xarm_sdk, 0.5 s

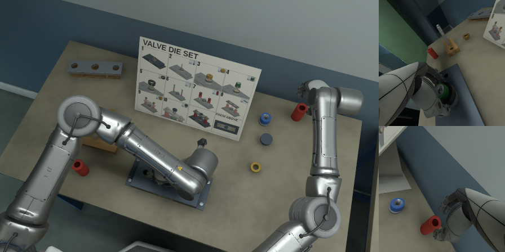R 824 -450 109, 0 0 -100, 90 44 0, 49, tips 13 18 134, 26 83 136, 7 83 136, -11 43 71. L 451 -48 75, -1 1 -100, 15 -99 -1, 53, tips 13 -16 134, 26 -85 135, 6 -85 136, -12 -46 60. Base. Camera 174 -203 1157, 40 11 -91, 26 -97 -1
right.set_servo_cartesian([824.3, -449.8, 109.4, 179.9, -0.1, 116.4])
right.set_gripper_position(402)
right.move_thumb(13.3, 18.1, 133.9)
right.move_index(25.7, 83.2, 135.6)
right.move_middle(6.8, 83.4, 135.5)
right.move_ring(-11.0, 43.5, 71.5)
left.set_servo_cartesian([450.8, -48.1, 74.8, -179.6, 0.5, 8.7])
left.set_gripper_position(438)
left.move_thumb(12.8, -15.6, 133.9)
left.move_index(26.3, -85.4, 135.2)
left.move_middle(5.9, -85.0, 135.5)
left.move_ring(-11.6, -46.1, 60.3)
base.move(0.0, 0.0, 0.0)

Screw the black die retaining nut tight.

right.set_servo_cartesian([825.6, -449.5, 108.4, 180.0, -0.1, 116.4])
right.set_gripper_position(400)
right.move_thumb(13.4, 17.8, 133.9)
right.move_index(25.7, 83.4, 135.6)
right.move_middle(6.8, 83.5, 135.5)
right.move_ring(-11.0, 43.3, 70.9)
left.set_servo_cartesian([453.7, -47.8, 74.7, -179.7, 0.0, 8.1])
left.set_gripper_position(502)
left.move_thumb(11.6, -10.4, 134.0)
left.move_index(26.4, -90.3, 135.2)
left.move_middle(5.7, -90.4, 135.7)
left.move_ring(-10.6, -46.1, 60.4)
base.move(0.1, 0.0, 0.0)
